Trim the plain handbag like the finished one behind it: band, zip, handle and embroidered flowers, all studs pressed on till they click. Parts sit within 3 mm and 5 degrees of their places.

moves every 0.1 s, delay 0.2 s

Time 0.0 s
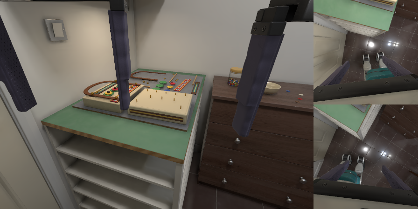C528 R545531291500600500600500503128e604485250 L471525298500600500600500503128e412478256 E498528

hold
B501500498
B502500492
B504500484
B505500475
B507500467
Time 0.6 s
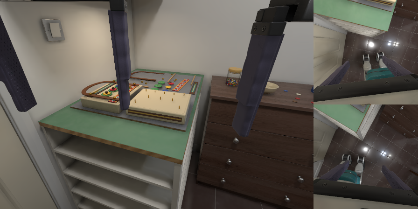C528 R545530291500600500600500503128e605485250 L471525298500600500600500503128e413478256 E498528

R501500500 L501500500 B509500460
B512499454
B513499447
B514499441
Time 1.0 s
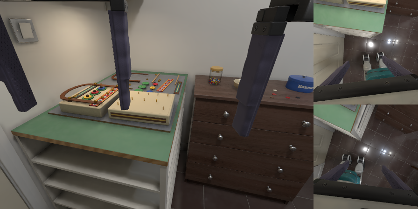C528 R545530291500600500600500503128e605485250 L471525298500600500600500503128e413478256 E498528

R500500499 B515499435
B516499430
L501500501 B517499427
B518499424
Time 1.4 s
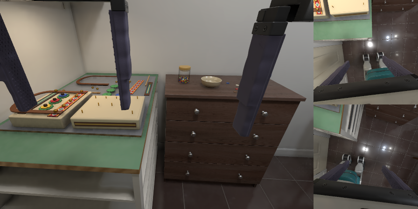C528 R545530291500600500600500503128e605485250 L471525298500600500600500503128e413478256 E498528

B519499421
R501500500 B519499419
B519498418
B519498418
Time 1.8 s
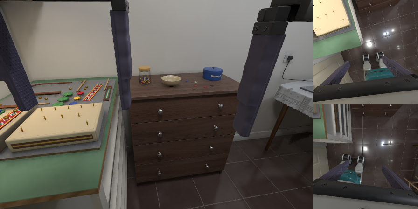C528 R545530291500600500600500503128e605485250 L471525298500600500600500503128e413478256 E498528

B519498419
B518499420
B518499423
B517499426
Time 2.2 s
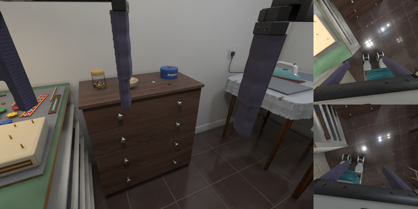C528 R545531291500600500600500503128e605485250 L471525298500600500600500503128e413478256 E498528

B516499430
B515499434
B514499440
B513499446
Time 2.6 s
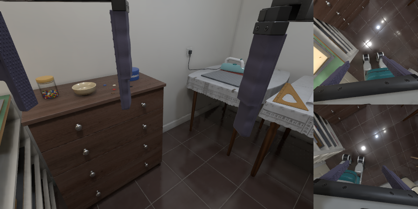C528 R545530291500600500600500503128e605485250 L471525298500600500600500503128e413478256 E498528

R499500500 B512500452
L499500499 B510500459
B508500467
B506500475
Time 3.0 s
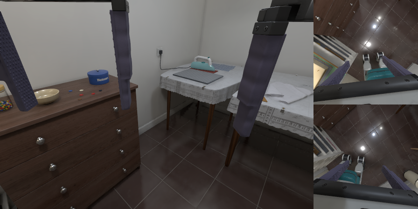C528 R545531291500600500600500503128e605485250 L471525298500600500600500503128e413478256 E498528

B504500482
R499500501 L499500500 B502500490
B502500498
B507500504
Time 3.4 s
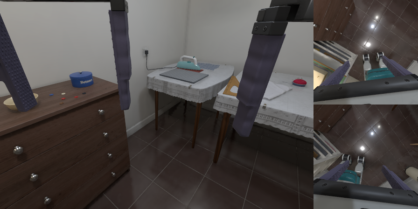C528 R545531291500600500600500503128e604485250 L471525298500600500600500503128e412478256 E498528

R500500500 B515500510
B524500515
B532500519
B540501524
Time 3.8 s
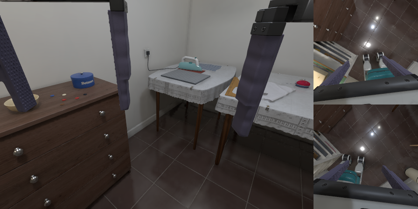C528 R545531291500600500600500503128e604485251 L471525298500600500600500503128e412479256 E498528

B547501528
R499500501 B553502532
B558502535
B562502538
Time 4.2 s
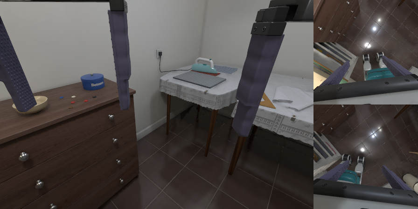C528 R545530291500600500600500503128e604485250 L471525298500600500600500503128e412479256 E498528

B566502540
L499500500 B568503541
B569503542
R499500500 B569503543
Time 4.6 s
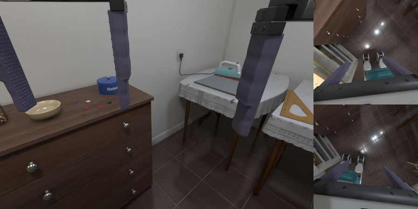C528 R545530291500600500600500503128e604485250 L471525298500600500600500503128e412479256 E498528

B569503542
B567502541
B564502539
B560502537
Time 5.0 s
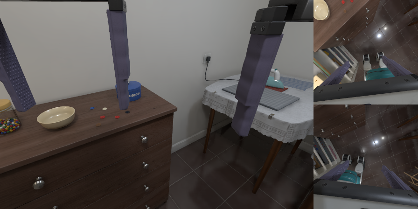C528 R545530291500600500600500503128e604485250 L470525298500600500600500503128e412479255 E498528

B556502534
L500500500 B550502530
B543501526
B536501522
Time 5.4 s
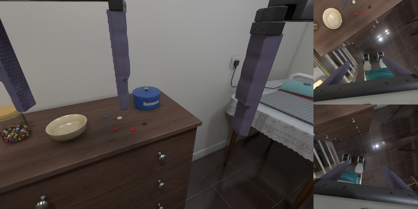C528 R545531291500600500600500503128e604485250 L470525298500600500600500503128e412478255 E498528

B528500518
R501500499 L501500499 B520500513
B512500507
hold
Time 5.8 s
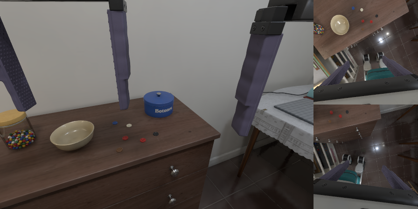C528 R545531291500600500600500503128e605485250 L471525298500600500600500503128e412478255 E498528

hold
hold
hold
hold
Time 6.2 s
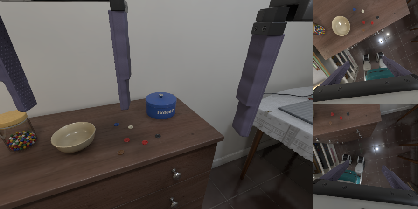C528 R545530291500600500600500503128e605485250 L471525298500600500600500503128e412479256 E498528

hold
B501500504
B502500510
B503500516
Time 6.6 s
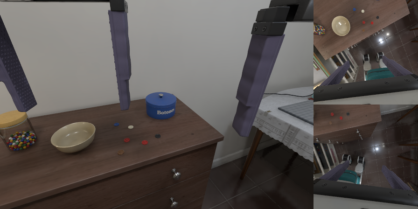C528 R545531291500600500600500503128e605485250 L471525298500600500600500503128e412479256 E498528

B505500522
B506500528
B507500534
R499500500 L499500500 B508500540
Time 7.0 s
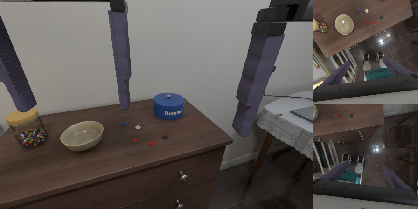C528 R545531291500600500600500503128e605485250 L471525298500600500600500503128e412479256 E498528

B510501545
B511501550
B511501555
B512500560
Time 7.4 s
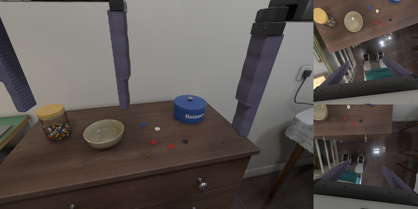C528 R545531291500600500600500503128e604485250 L471525298500600500600500503128e412479256 E498528

B513501564
R500500501 B514501568
L499500500 B515501571
B516501574
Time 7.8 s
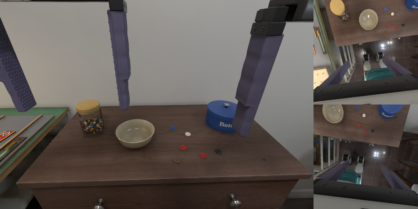C528 R545531291500600500600500503128e604485250 L471525298500600500600500503128e412479256 E498528

B516501577
R499500500 B516501580
B517501581
B518501582
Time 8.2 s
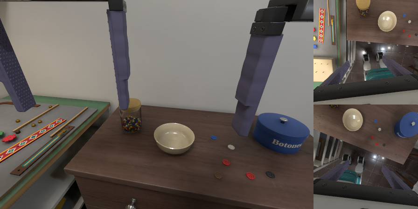C528 R545531291500600500600500503128e604485250 L470525298500600500600500503128e412479256 E498528

B518501584
B517502585
B517502584
B517502584
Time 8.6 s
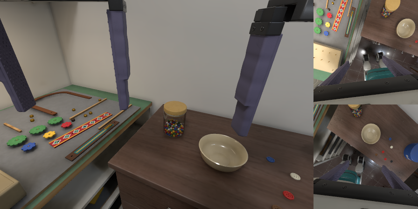C528 R545531291500600500600500503128e604485250 L470525298500600500600500503128e412479255 E498528

B518501583
B517501582
B517501580
B516501578
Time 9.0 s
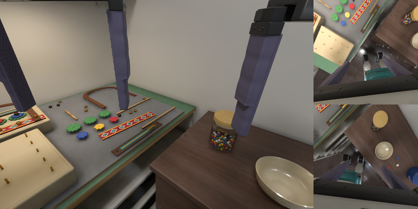C528 R545531291500600500600500503128e604485250 L470525298500600500600500503128e412479255 E498528

B516501575
B515501572
B514501569
B513501566
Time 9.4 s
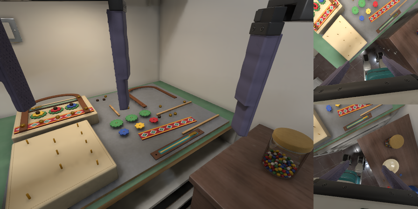C528 R545531291500600500600500503128e604485250 L470525298500600500600500503128e412479255 E498528

B513501561
B512501556
B511500552
B510500547
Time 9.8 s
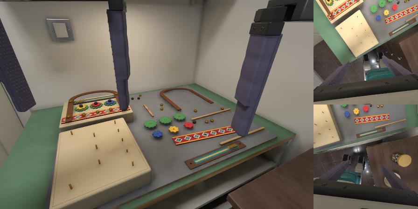C528 R545531291500600500600500503128e604485250 L470525298500600500600500503128e412479255 E498528

R501500500 B509500542
R501500500 B507500536
B506500530
L501500499 B505500524
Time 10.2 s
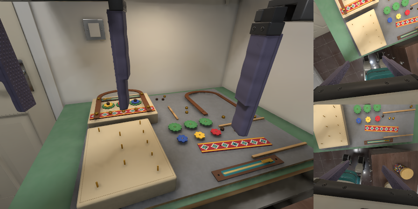C528 R545531291500600500600500503128e605485250 L470525298500600500600500503128e412479255 E498528

B504500519
B503500513
R501500499 L501500500
B500500502
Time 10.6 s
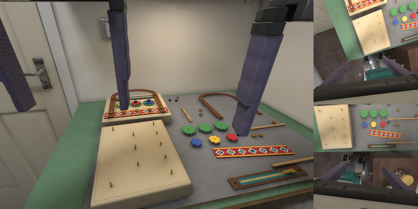C528 R545530291500600500600500503128e605485250 L471525298500600500600500503128e412479256 E498528

hold
B501500503
B501500505
B502500506
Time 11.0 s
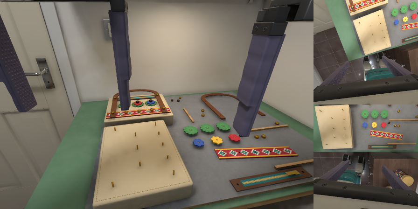C528 R545530291500600500600500503128e605485250 L471525298500600500600500503128e412479256 E498528

B502500507
B502500509
B502500511
B502500512
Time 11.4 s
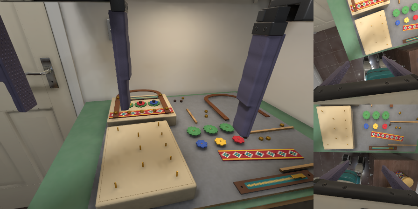C528 R545531291500600500600500503128e605485250 L471525298500600500600500503128e412479256 E498528

B502500512
B503500513
B503501514
B503501516
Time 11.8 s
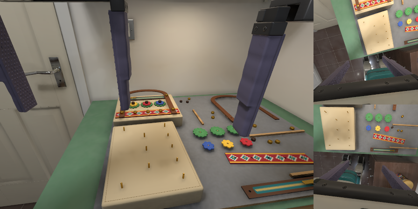C528 R545531291500600500600500503128e605485250 L471525298500600500600500503128e412479256 E498528

B503500516
B504499516
B504500517
B504500518
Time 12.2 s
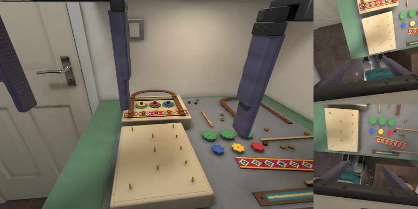C528 R545531291500600500600500503128e605485250 L471525298500600500600500503128e412479256 E498528

B504500518
R500500500 B503500517
B503500517
B504500517
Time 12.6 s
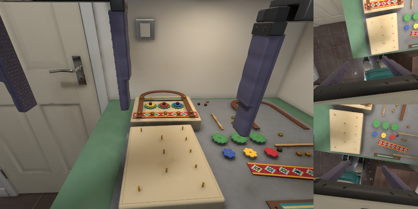C528 R545531291500600500600500503128e605485250 L471525298500600500600500503128e412479256 E498528

B504500517
B503500516
B503500516
B503500515
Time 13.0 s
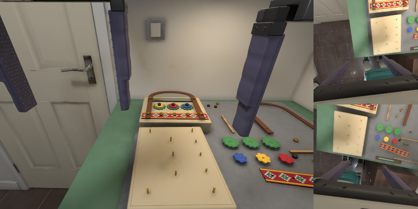C528 R545531291500600500600500503128e605485250 L471525298500600500600500503128e412479256 E498528

B503500514
B503500513
B503500512
B502500511
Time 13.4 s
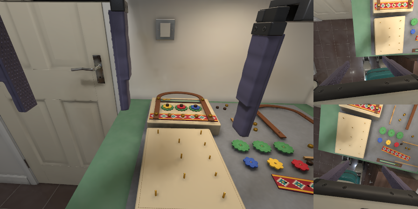C528 R545531291500600500600500503128e605485250 L471525298500600500600500503128e412479256 E498528

B502500510
B502500508
B501500506
B501500505
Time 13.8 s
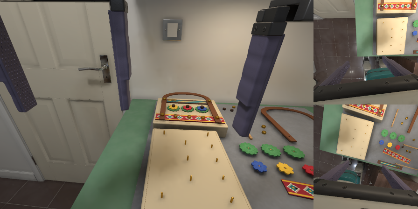C528 R545531291500600500600500503128e605485250 L471525298500600500600500503128e412479256 E498528

B501500504
B501500503
hold
hold
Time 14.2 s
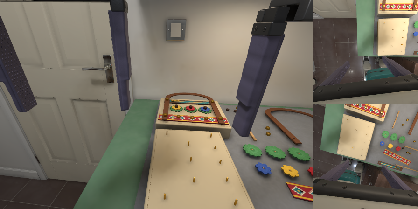C528 R545531291500600500600500503128e605485250 L471525298500600500600500503128e412479256 E498528

hold
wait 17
R500501500e502496500 L500501500e498496501
Re503494501 Le497493501
Re504492501 Le496491501
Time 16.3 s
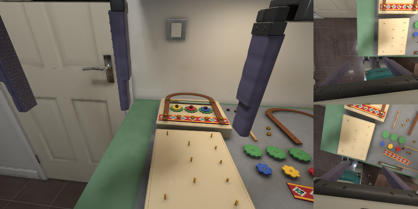C528 R545531291500600500600500503128e605485250 L471526298500600500600500503128e412479256 E498528

Re504491501 Le496490501
Re504490502 Le495488502
Re505489502 Le495487502
Re505487502 Le495486502
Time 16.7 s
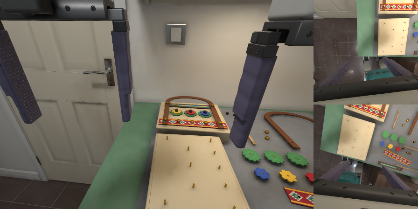C528 R545537291500600500600500503128e607487251 L471532298500600500600500503128e410480256 E498528

Re505486502 Le495485503
Re505485502 Le495484503
Re505485503 Le496484503
Re504485503 Le496484504
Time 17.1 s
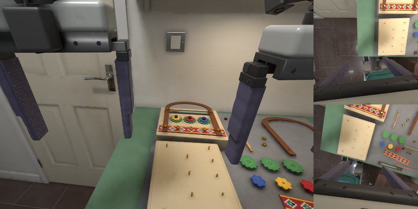C528 R545545291500600500600500503128e609489252 L471540298500600500600500503128e408482258 E498528

Re504485503 Le496484504
Re504485504 Le496484504
Re504485504 Le497484504
Re503485504 Le498484504
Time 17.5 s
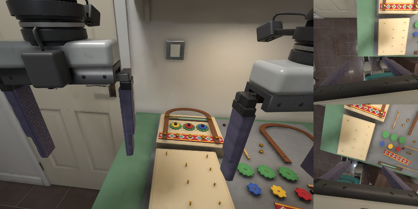C528 R545555291500600500600500503128e610491253 L471549298500600500600500503128e407483259 E498528

Re502485503 Le498484504
Re502485503 Le498484504
Re502486504 Le499485504
Re502488504 Le499488504
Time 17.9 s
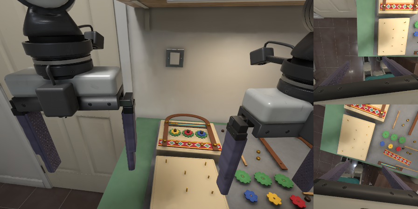C528 R545563291500600500600500503128e611494255 L471558298500600500600500503128e406485261 E498528

R500499500e501490503 L500499500e499490503
Re501492502 Le499492502
hold
Re500497501 Le500497501
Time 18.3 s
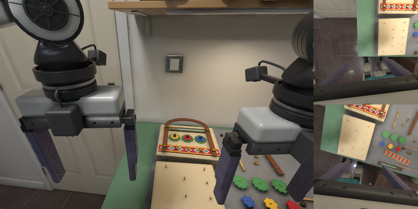C528 R545569291500600500600500503128e612495257 L471564298500600500600500503128e406486263 E498528

hold
hold
hold
hold
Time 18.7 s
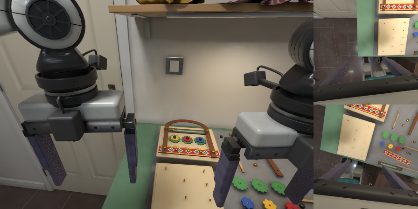C528 R545570291500600500600500503128e612495257 L471565298500600500600500503128e406487263 E498528

E495503
E474514
E442530
E410547
E389557
E385559
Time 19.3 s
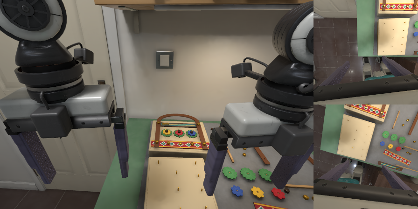C532 R536569297500600500599500517128e606493273 L461563294500600500599500517128e401485250 E490532

E401551
E433535
hold
hold
